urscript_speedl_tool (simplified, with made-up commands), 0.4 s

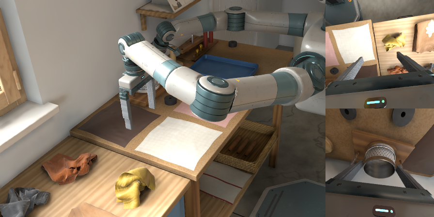R -143 890 1693, -42 88 22, -46 0 -89, 128. L -130 763 1157, 0 100 0, -53 0 -85, 128. Base. Camera 990, -4 54 84, 100 7 0

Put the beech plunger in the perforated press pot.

right: speedl(in_tool([0.103, -0.078, -0.134, -0.01, -0.23, -0.02]), a=5)
right: rq_move(32)
left: speedl(in_tool([0.000, 0.000, 0.000, 0.00, 0.00, 0.00]), a=5)
left: rq_move(0)
set_base([0.000, 0.000, 0.000])
